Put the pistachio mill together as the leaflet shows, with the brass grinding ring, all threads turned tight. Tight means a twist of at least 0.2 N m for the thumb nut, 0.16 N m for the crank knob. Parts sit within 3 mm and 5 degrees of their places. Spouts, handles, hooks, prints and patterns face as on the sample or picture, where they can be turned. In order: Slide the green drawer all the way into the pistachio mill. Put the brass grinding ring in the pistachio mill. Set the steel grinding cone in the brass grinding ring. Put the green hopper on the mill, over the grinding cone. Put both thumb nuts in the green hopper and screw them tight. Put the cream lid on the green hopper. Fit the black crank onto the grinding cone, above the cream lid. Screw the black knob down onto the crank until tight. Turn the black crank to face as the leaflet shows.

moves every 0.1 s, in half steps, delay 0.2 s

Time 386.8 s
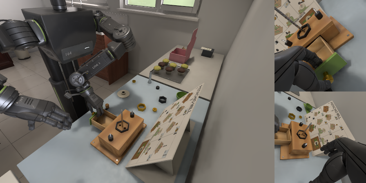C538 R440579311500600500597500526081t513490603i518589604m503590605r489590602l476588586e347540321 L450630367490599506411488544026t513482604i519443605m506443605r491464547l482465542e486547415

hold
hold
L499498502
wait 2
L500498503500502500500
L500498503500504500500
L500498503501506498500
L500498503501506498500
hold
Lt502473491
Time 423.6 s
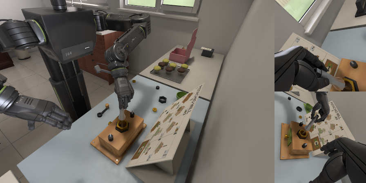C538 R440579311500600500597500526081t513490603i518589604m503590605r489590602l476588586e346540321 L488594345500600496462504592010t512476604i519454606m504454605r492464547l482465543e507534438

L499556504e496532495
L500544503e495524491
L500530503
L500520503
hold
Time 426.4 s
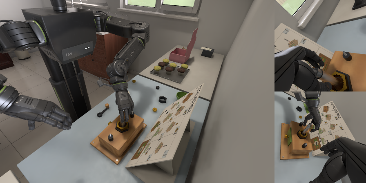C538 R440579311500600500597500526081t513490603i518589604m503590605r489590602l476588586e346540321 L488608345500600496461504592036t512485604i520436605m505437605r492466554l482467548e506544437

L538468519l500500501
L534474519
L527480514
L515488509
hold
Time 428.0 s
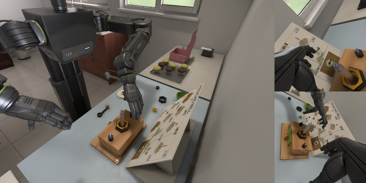C538 R440579311500600500597500526081t513490603i518589604m503590605r489590602l476588586e346540321 L496601348500600496461504592081t512528593i518392592m504395595r487407597l475419587e509540442

L501498506t500498502i500503503m500503503r501501502l503503503
L507500513t500492506i500509507m500507505r500508507l503505505
L517502523500498500500t500490508i500506505r500505504l502505505e508492516
L536504545500496500500i500507505m500506504r500506504l501502502
L554506565500492500500t500501500m500505504
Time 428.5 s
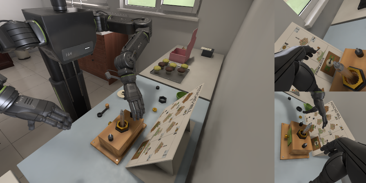C538 R440579311500600500597500526081t513490603i518589604m503590605r489590602l476588586e346540321 L496601349500600496461504592081t513526594i518396595m504395596r489396594l476402578e510540443

L572508586502490501500t500501498
L584510601502490501500t499500500
L591512608502488501500t500498501i500502501m500501500e526498601
L593512612503488500500i500501500e520494604
L597512613503488500500t500499501e514498602
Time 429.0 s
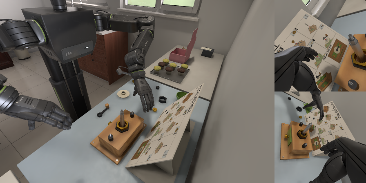C538 R440579311500600500597500526081t513490603i518589604m503590605r489590602l476588586e346540321 L509603363500600496456503590081t513522597i518401598m504401600r490400596l477403579e514539455

L600514613503488500500m500499500e508498600
L601516611502488501500e503500594
L603518608502488501500
L606518605503488500500
L608520602503488500500
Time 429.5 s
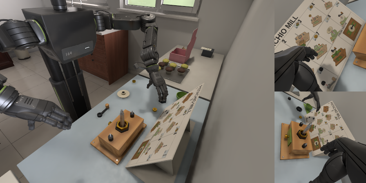C538 R440579311500600500597500526081t513490603i518589604m503590605r489590602l476588586e346540321 L528606385500600497449502586081t512521598i518402598m504400600r490400596l477403579e517538476

L610522596503486500500
L613524590502486501500e495506539
L616526582501488498500e497508523
L618528576501488498500e498512509
L623532570501488498500
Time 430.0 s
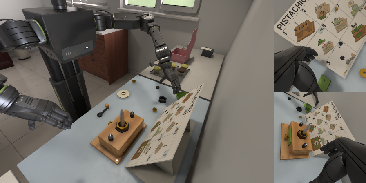C538 R440579311500600500597500526081t513490603i518589604m503590605r489590602l476588586e346540321 L550610404499600499442500581081t512521598i518402598m504400600r490400596l477403579e516540490

L625534561501488498500
L621534553501488498500
L611534543501490498500
L587526532501492498500
L560520521500494500500
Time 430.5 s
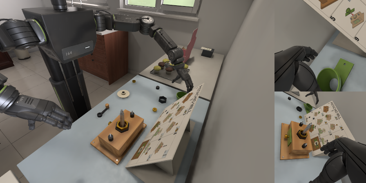C538 R440579311500600500597500526081t513490603i518589604m503590605r489590602l476588586e346539321 L575617416499600500436500577081t512521598i518402598m504400600r490400596l477403579e516545489

L534512511
hold
hold
hold
hold
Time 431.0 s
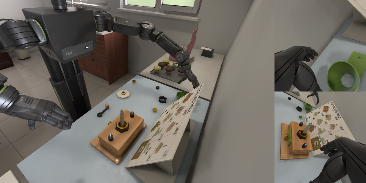C538 R440579311500600500597500526081t513490603i518589604m503590605r489590602l476588586e346540321 L585620419499600500433499575081t512521598i518402598m504400600r490400596l477403579e516551482

hold
hold
hold
L497498500
hold
L496498499
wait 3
L496504499
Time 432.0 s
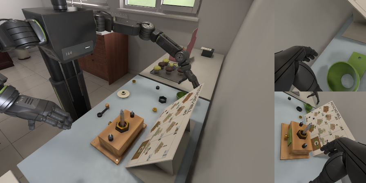C538 R440579311500600500597500526081t513490603i518589604m503590605r489590602l476588586e346539321 L585620419499600500433500575081t512521598i518402598m504400600r490400596l477403579e516551482

L492512497
L486528492501500498500
L481540488
L480550487
L481554488498500499500
L486552492
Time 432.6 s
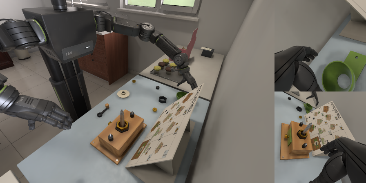C538 R440579311500600500597500526081t513490603i518589604m503590605r489590602l476588586e346539321 L583625418500600501433499575081t512521598i518402598m504400600r490400596l477403579e516553481

L491544495
L496532499
L496522502
hold
hold
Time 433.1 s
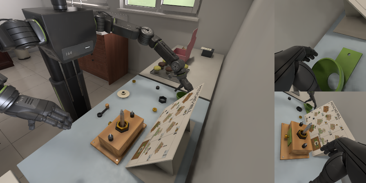C538 R440579311500600500597500526081t513490603i518589604m503590605r489590602l476588586e346539321 L581634416500600500433500575081t512521598i518402598m504400600r490400596l477403579e515559478

hold
L499500502
hold
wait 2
Lt500497501i500501501m500504502r500502502l500503502
Lt500495502i500503502m500506503r500505503l500505504
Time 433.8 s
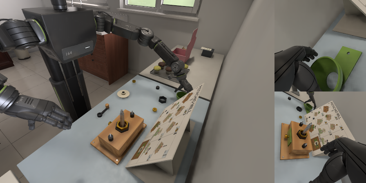C538 R440579311500600500597500526081t513490603i518589604m503590605r489590602l476588586e346540321 L581635416500600500433500575081t512521598i518402598m504400600r490400596l477403579e515560478

Li500504502m500506503r500505503
Li500504503m500505503r500506503l500505504
Li500503502m500505503r500505503l500504503
Lt500499501i500504503m500505502r500504503l500505503
Lt500498502i500506503m500505501r500505502l500505503
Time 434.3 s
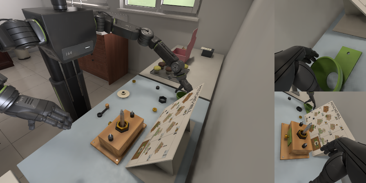C538 R440579311500600500597500526081t513490603i518589604m503590605r489590602l476588586e346539321 L581635416500600500433500575081t512516600i518405601m504408604r490406600l476409584e515560478

Lt500496502i500506503m500505500r500506501l500503502
Lt500494503i500506502m500505500r500505500l500501501
Lt500494502i500504501m500505500r500504500
Lt500495502i500506501m500505500r500504500l500503502
Lt501500500i500505500m499500500r500504500
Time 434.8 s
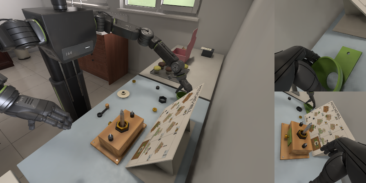C538 R440579311500600500597500526081t513490603i518589604m503590605r489590602l476588586e346539321 L581635416500600500433500575081t512512603i518414605m504415605r490415602l476414587e515560478

Lt500493502i500502500m500502500r500505500l500505502
Lt500480504i500506501m500505500
Lt500468504i499512502m500509500
Lt501466503i499516503m500510501
L497498500t501466502i499518502m501513500r500504500
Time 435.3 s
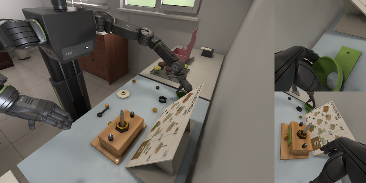C538 R440579311500600500597500526081t513490603i518589604m503590605r489590602l476588586e346539321 L581635416500600500433500575080t513508604i518416605m503416605r490420602l477420589e515560478

L497494500t500468502i499521502m501514500r500505500l500502501e502490497
L496486502
L491470505i499519502r500505500
L483452509
L462436513
